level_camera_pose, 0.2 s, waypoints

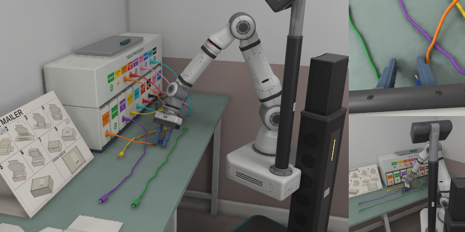R -57 695 1529, -31 86 -41, -80 0 60, 34. Base. Camera 713, 0 35 94, 100 0 0
R486674632469586459420500560034 B500500500

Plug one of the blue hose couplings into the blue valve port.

R485674635
